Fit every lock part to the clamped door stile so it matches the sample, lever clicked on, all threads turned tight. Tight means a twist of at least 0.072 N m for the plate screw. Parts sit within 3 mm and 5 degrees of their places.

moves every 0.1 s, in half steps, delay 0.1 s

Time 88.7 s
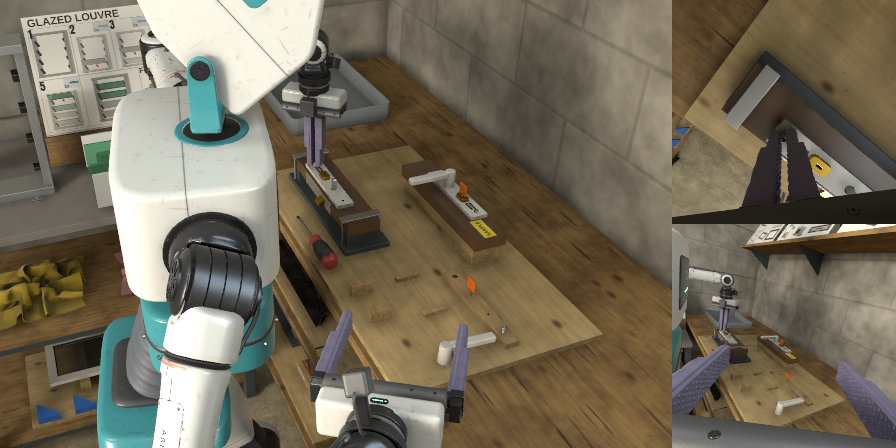C534 R520658428524507597597495476128e451704380 L489713625500600501585500448008e414649621

L500500497499608502500
L500500497500600500510
L500500497500562500507
hold
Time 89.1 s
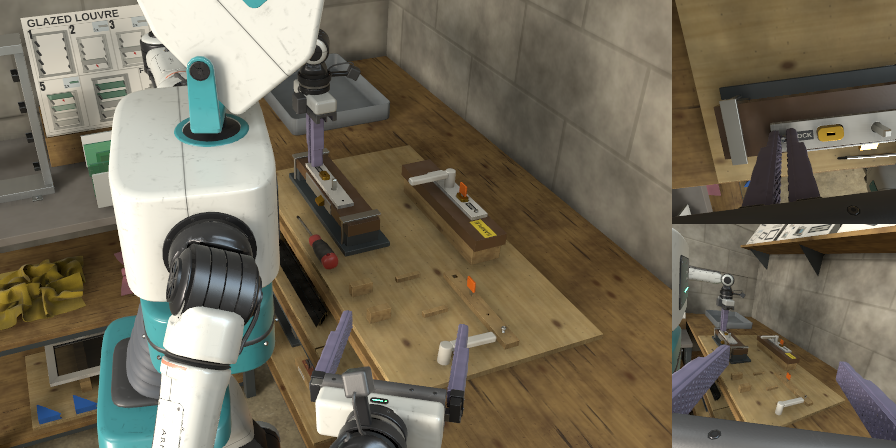C534 R520658428524507597597495476128e451704380 L489713625500600501523501403008e414648621

hold
L500500500
hold
hold
hold
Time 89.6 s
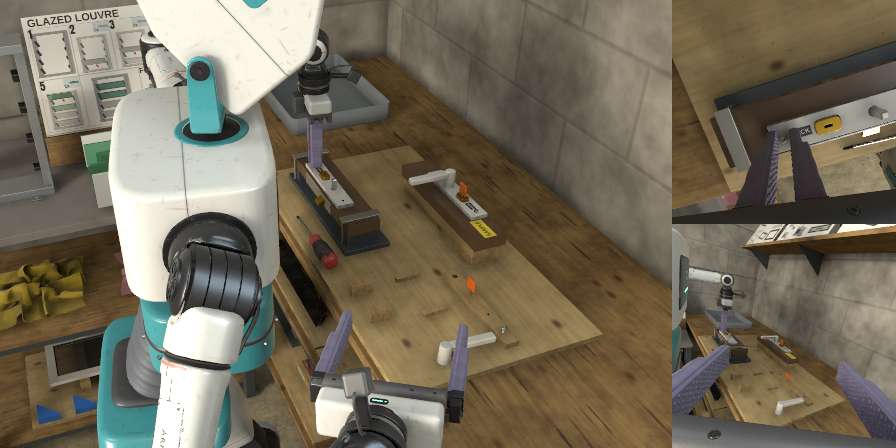C534 R520658428524507597597495476128e451704380 L489713625500600500523500403015e414648621

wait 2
L500500500500454500500
L500500500500408500500e498506499
L500500500498394499500
L500500500498394499500
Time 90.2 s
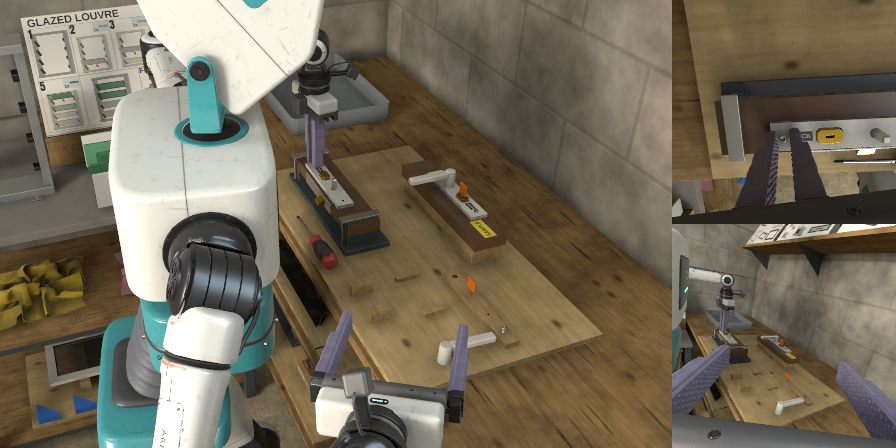C534 R520658428524507597597495476128e451704380 L489713625500600500563500422015e414649621

L500500500500394500500
L500498500500392500500
L500500500500392500500e503502500
L500500500500392500500
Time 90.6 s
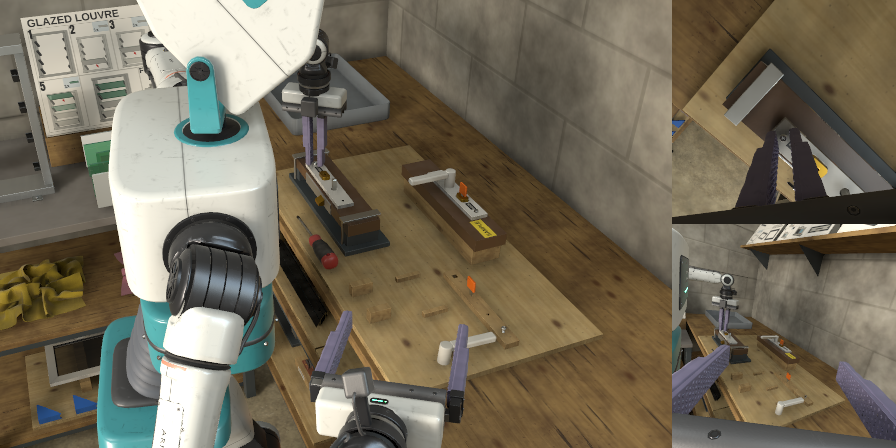C534 R520658428524507597597495476128e451704380 L489713625500600500600500493015e413649621

L500500500500394500500
L500500500500394500500e503502500
L500500500500392500500
L500500500500392500500
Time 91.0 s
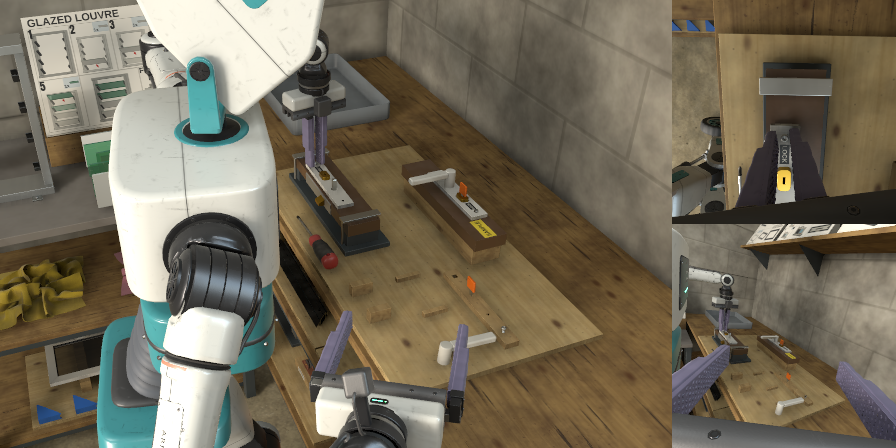C534 R520658428524507597597495476128e451704380 L489713625500600501565499576015e414649621

L500500500500392500500
L500500500498394499500e501506498
L500500500498394499500
L500500500500392500500
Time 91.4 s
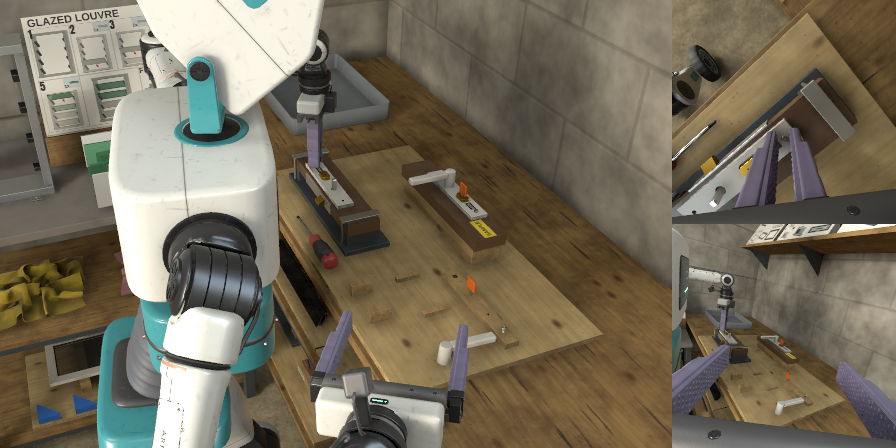C534 R520658428524507597597495476128e451704380 L489713625501600500499500600015e413649621

L500502500499392502500
L500500500500392500500
L500500500500392500500e498504499
L500500500498394499500
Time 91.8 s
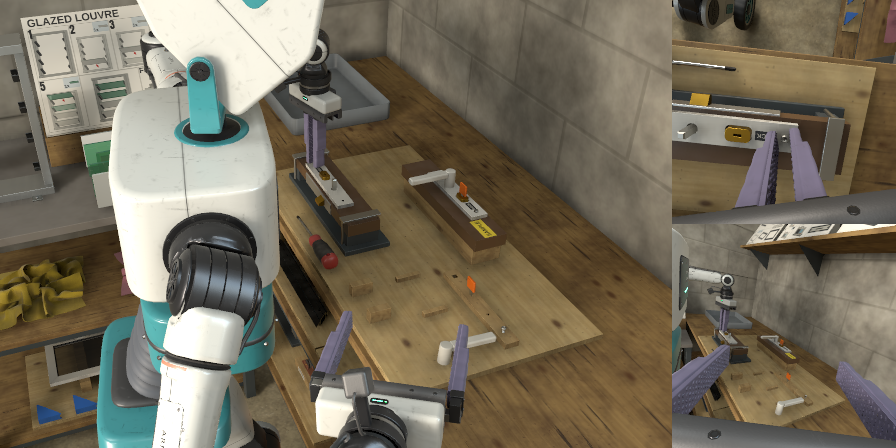C534 R520658428524507597597495476128e451704380 L489713625500600500419500558015e414649621

L500500500500394500500
L500500500500392500500
L500500500500392500500e501508498
L500500500500392500500
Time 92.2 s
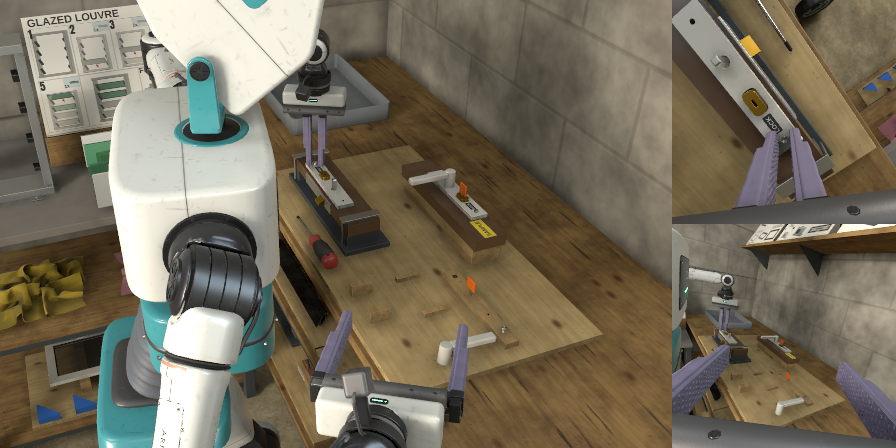C534 R520658428524507597597495476128e451704380 L489713625500600500401500490015e414649621

L500500500500394500500
L498500499500394500500
L500500500501392498500
L500500500500400500500
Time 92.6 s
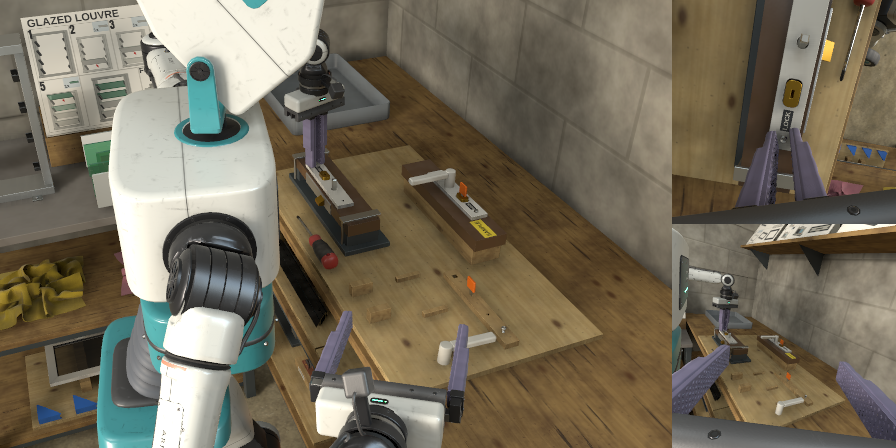C534 R520658428524507597597495476128e451704380 L489713625500600500440500420015e414649621

L500500500498438499500
hold
L500500500
L500500500500500500485
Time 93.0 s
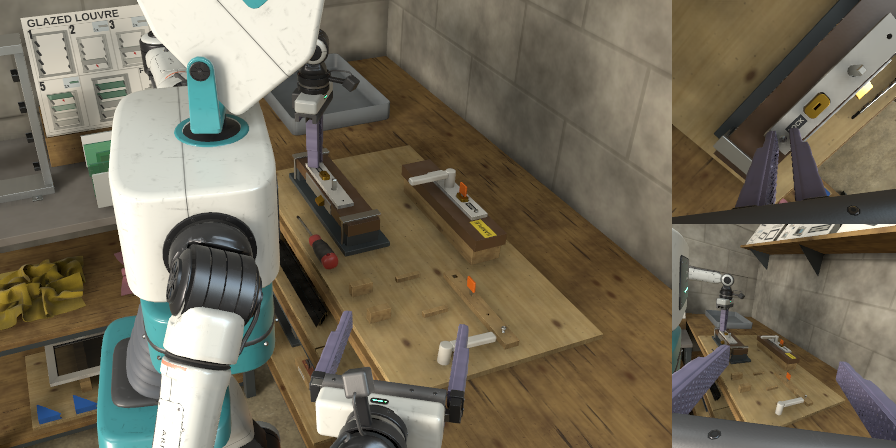C534 R520658428524507597597495476128e451704380 L489713625500600500474500403015e414648621

hold
hold
hold
hold
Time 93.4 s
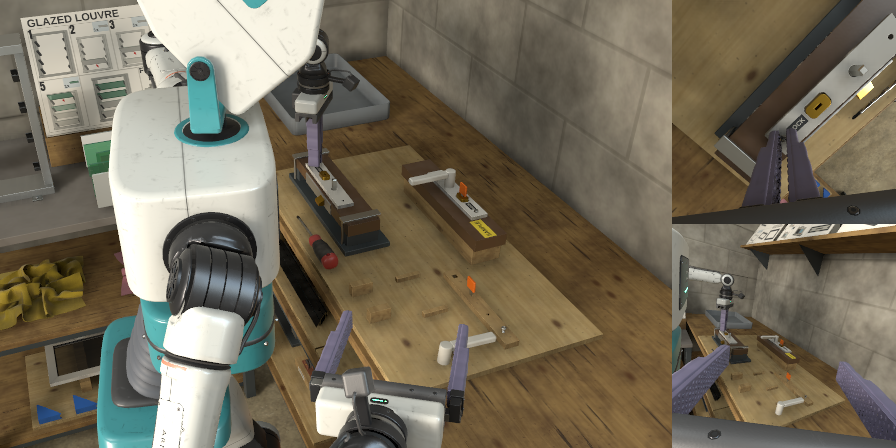C534 R520658428524507597597495476128e451704380 L489713625500600500474500403007e414648621

hold
L500500497500508500500
L500500497500546500500e503504500
L500500497500588500500
L500500497500606500500
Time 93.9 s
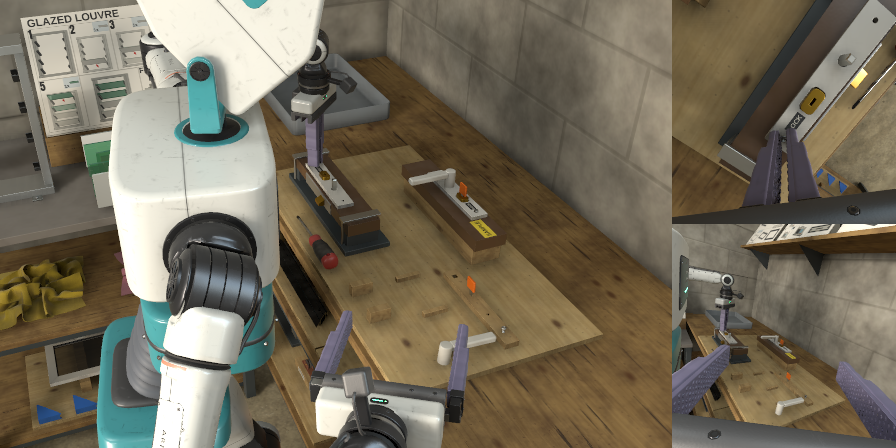C534 R520658428524507597597495476128e451704380 L489713625500600500443500418007e414649621

L500500497500608500500e501504498
L500500497499608502500
L500500497499610502500
L500500497500610500500
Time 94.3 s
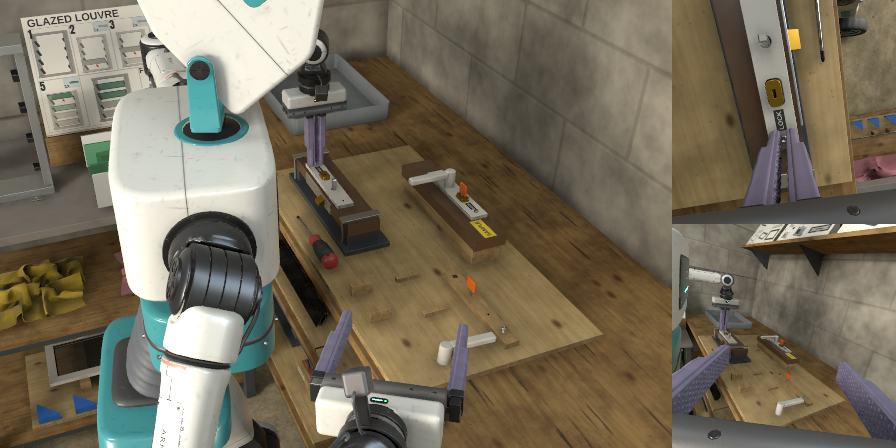C534 R520658428524507597597495476128e451703380 L489713625500600500401500486007e414649621

L500500497500610500500e498504499
L500500497500608500500
L500500497499608502500
L500500497499610502500
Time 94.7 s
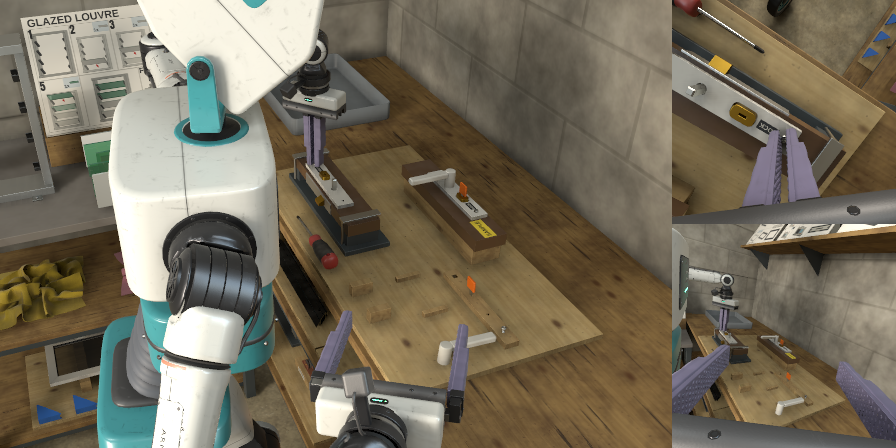C534 R520658428524507597597495476128e451704380 L489713625500600500430500571007e414649621

L500500497500610500500
L500500497500610500500e498504499
L500500497500608500500
L500500497500608500500
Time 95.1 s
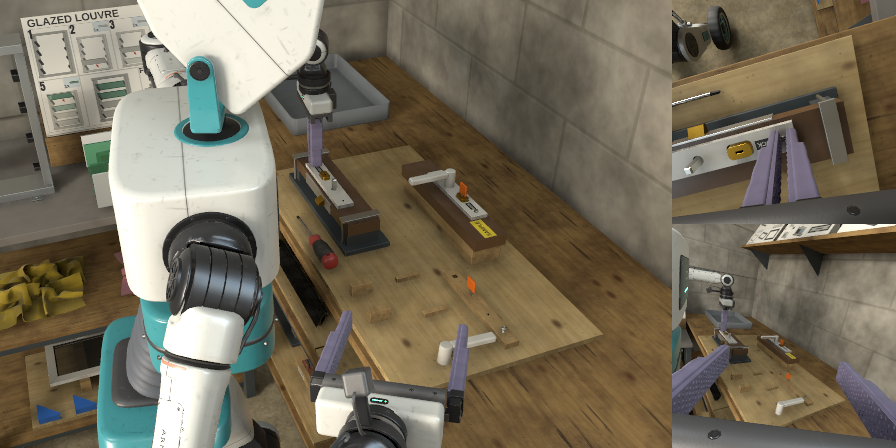C534 R520658428524507597597495476128e451704380 L489713625500600500495500600007e413649621

L500500497500610500500
L500500497500610500500e503502500
L500500497502608501500
L500500497500608500500
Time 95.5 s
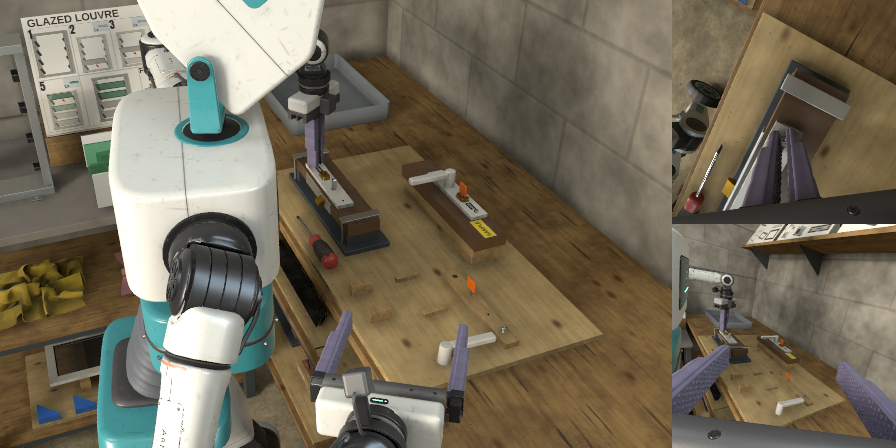C534 R520658428524507597597495476128e451704380 L489714625500600500570500572007e414649621

L500500497499610502500e500500500
L500500497500610500500
L500500497500610500500
L500500497499610502500e503504500
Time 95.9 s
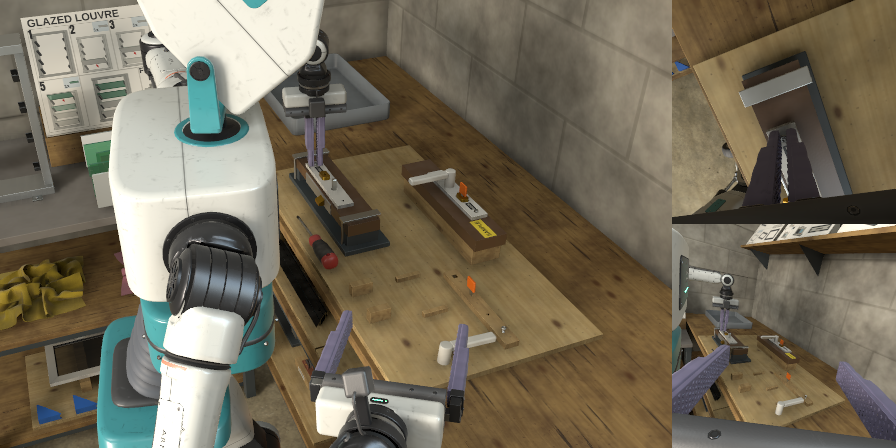C534 R520658428524507597597495476128e451704380 L489714625500600501600500496007e413648621

L500500497499608502500
L500500497500608500500
L500500497500608500500
L500500497499608502500
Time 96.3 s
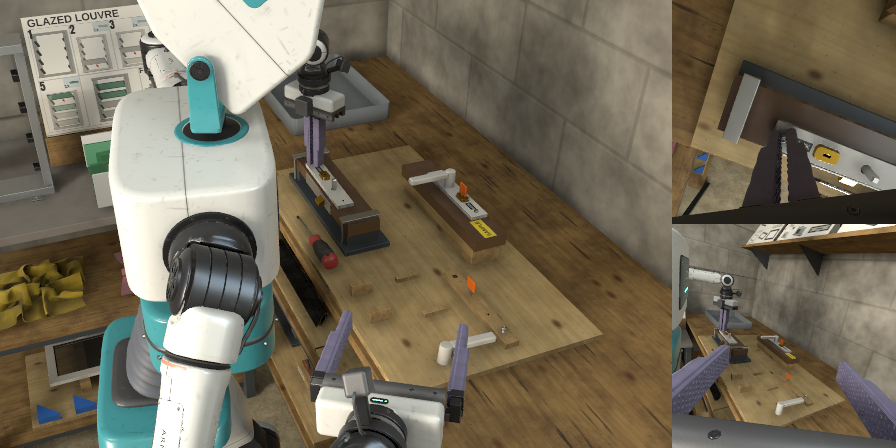C534 R520658428524507597597495476128e451704380 L489714625500600501565500424007e414648621

L500500497499602502510e503504500
L500500497500564500508
hold
hold
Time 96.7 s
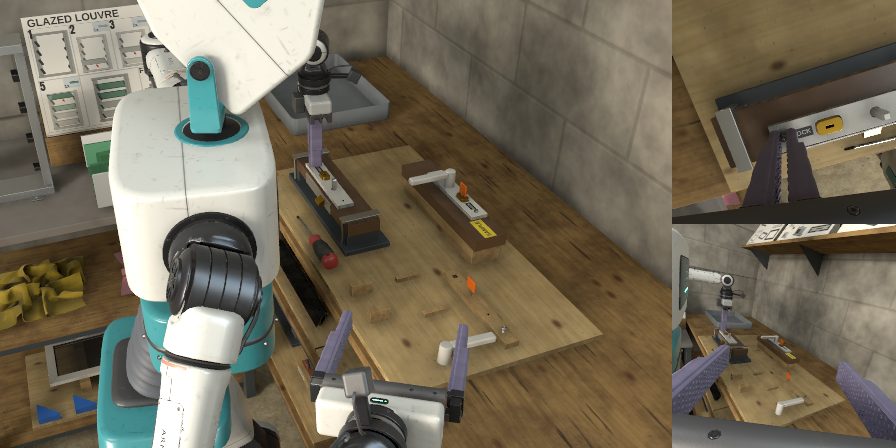C534 R520658428524507597597495476128e451704380 L489714625500600501522501402007e414649621

hold
hold
hold
hold
L502498501500454500500
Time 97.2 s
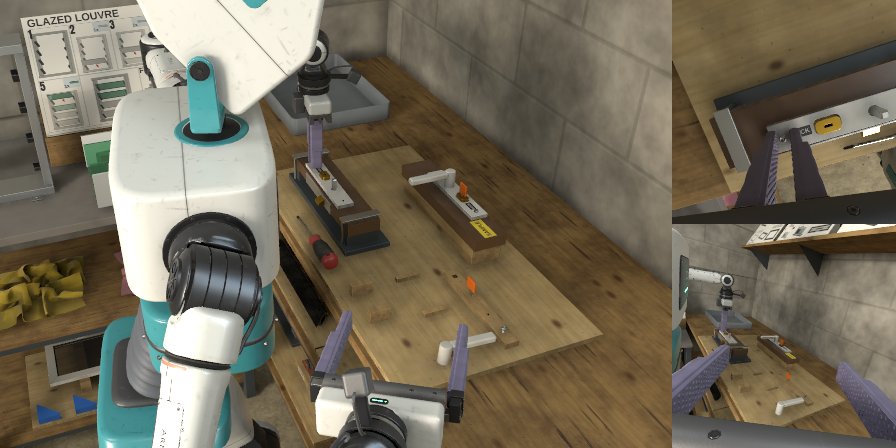C534 R520658428524507597597495476128e451704380 L489714625500600500522500402015e414649621

L502498501500408500500
L500500500498394499500
L500500500498394499500e498502499
L499500502500392500500
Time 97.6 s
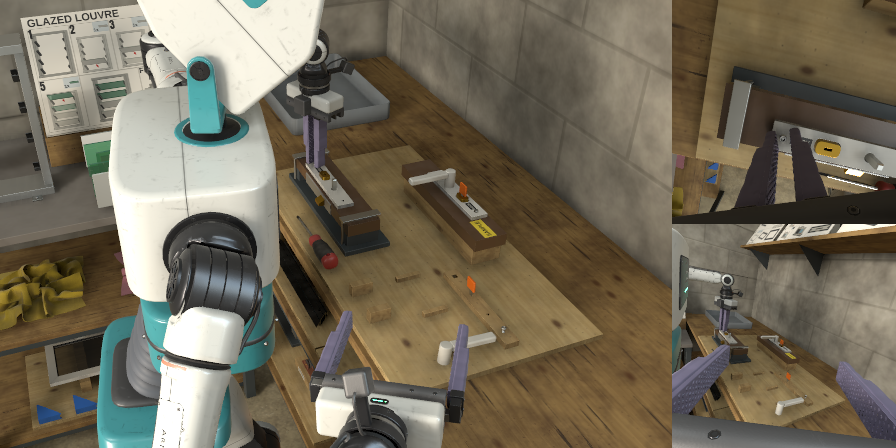C534 R520658428524507597597495476128e451704380 L489713625500600500583500444015e414649621

L500500500500392500500
L500500500500394500500e498504499
L500500500500392500500
L500500500500392500500
